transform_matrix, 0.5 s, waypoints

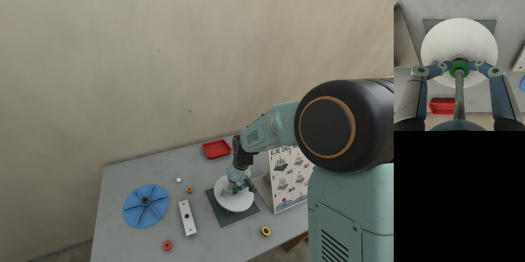R 420 -9 116, 1 0 -100, 28 96 0, 34, tips 0 -25 146, 21 13 146, -22 13 146. Base. Camera 58 200 721, 79 -9 -61, -12 -99 0
matrix: -0.959 0.284 0.008 0.420 0.284 0.959 0.000 -0.009 -0.007 0.002 -1.000 0.116; gripper: 0.034; thumb: 0.000 -0.025 0.146; index: 0.021 0.013 0.146; middle: -0.022 0.013 0.146
base: 0.000 0.000 0.000

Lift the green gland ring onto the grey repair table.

matrix: -0.959 0.284 0.008 0.420 0.284 0.959 0.000 -0.009 -0.008 0.002 -1.000 0.216; gripper: 0.019; thumb: 0.000 -0.007 0.138; index: 0.001 -0.002 0.136; middle: -0.003 0.002 0.136
